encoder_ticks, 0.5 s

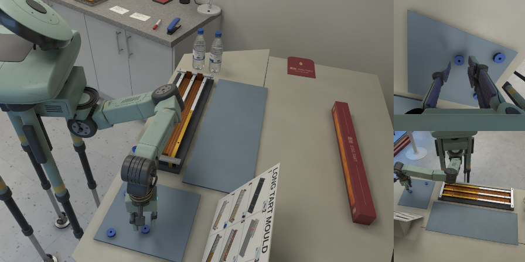R joints 5 114 80 95 65 97 -18, 492 -414 65, 0 0 -100, -100 -6 0, 38. Torso joints 605. Base. Camera 598 -910 933, 5 72 -69, 100 -1 5
2103,3346,2954,3134,2783,3154,1848,38,605,0,0,2048

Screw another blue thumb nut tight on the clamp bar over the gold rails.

2097,3336,2964,3151,2794,3139,1843,38,605,0,0,2048
